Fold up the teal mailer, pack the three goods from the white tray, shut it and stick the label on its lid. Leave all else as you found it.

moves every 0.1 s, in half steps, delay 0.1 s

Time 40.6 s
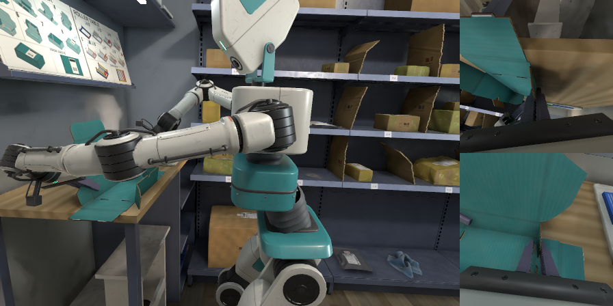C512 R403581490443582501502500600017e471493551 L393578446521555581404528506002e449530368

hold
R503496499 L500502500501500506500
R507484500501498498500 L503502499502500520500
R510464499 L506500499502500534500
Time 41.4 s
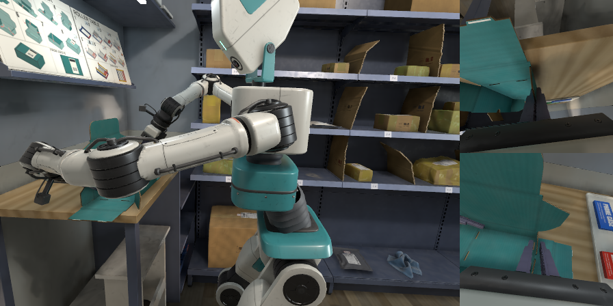C512 R408565491445583499498499600017e477486554 L394578446504558582400499505002e455532352

R495472556512454489500 L459502505
R489494569516444486519 L456502503
R484506580517440485500 L458502502501498503500
R481514590516440486500e520546532 L466502502
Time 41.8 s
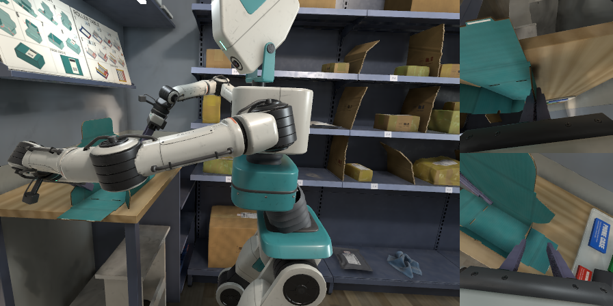C512 R407559504455589489461492592055e488487563 L386578446503558582400499505003e452532359

R480516594516438486500 L476502501501498503500
R479520600517436485500
R479526593516440486500
R482542576514450490500
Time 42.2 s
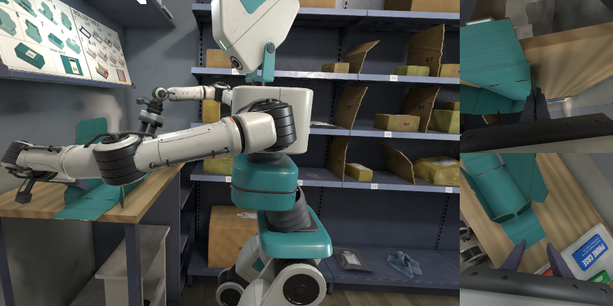C512 R402563525472594482423490563055e490495568 L382578446502558582400498504002e450531365

R487550554512466493500
R493550526507484497500
R497536508503494499500
R499518502
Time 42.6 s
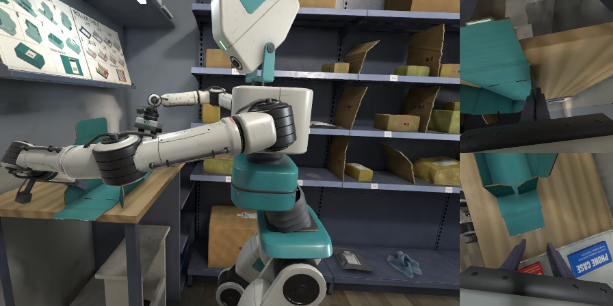C512 R400573535481597482411491545055e485500566 L382578446502558582400498504002e450531364

hold
hold
hold
hold
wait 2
